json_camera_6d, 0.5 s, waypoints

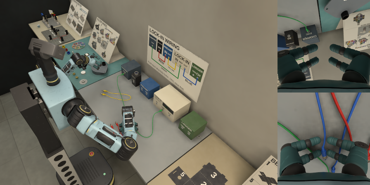R -69 269 1412, 0 69 72, -100 6 -5, 11, tips 19 -13 109, 19 14 108, -19 14 109, -19 -13 109. L -311 -243 1621, 58 -2 82, -56 -74 38, 24, tips 19 20 109, 19 -20 109, -19 -19 109, -19 20 109. Base. Camera 1194, 0 -70 -72
{"right": {"position": [-0.069, 0.269, 1.412], "rotation": [0.078, 0.721, -0.688, -0.997, 0.058, -0.052], "gripper": 0.011, "thumb": [0.019, -0.013, 0.109], "index": [0.019, 0.014, 0.108], "middle": [-0.019, 0.014, 0.109], "ring": [-0.019, -0.013, 0.109]}, "left": {"position": [-0.311, -0.243, 1.621], "rotation": [-0.596, 0.675, 0.435, -0.558, -0.738, 0.380], "gripper": 0.024, "thumb": [0.019, 0.020, 0.109], "index": [0.019, -0.020, 0.109], "middle": [-0.019, -0.019, 0.109], "ring": [-0.019, 0.020, 0.109]}, "base": [0.000, 0.000, 0.000]}

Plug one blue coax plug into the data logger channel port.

{"right": {"position": [-0.069, 0.272, 1.414], "rotation": [0.077, 0.721, -0.689, -0.997, 0.055, -0.054], "gripper": 0.000, "thumb": [0.019, -0.004, 0.109], "index": [0.019, 0.006, 0.109], "middle": [-0.019, 0.014, 0.109], "ring": [-0.019, -0.014, 0.109]}, "left": {"position": [-0.310, -0.243, 1.621], "rotation": [-0.596, 0.675, 0.435, -0.558, -0.737, 0.381], "gripper": 0.024, "thumb": [0.019, 0.021, 0.109], "index": [0.019, -0.021, 0.109], "middle": [-0.019, -0.020, 0.109], "ring": [-0.019, 0.020, 0.109]}, "base": [0.000, 0.000, 0.000]}
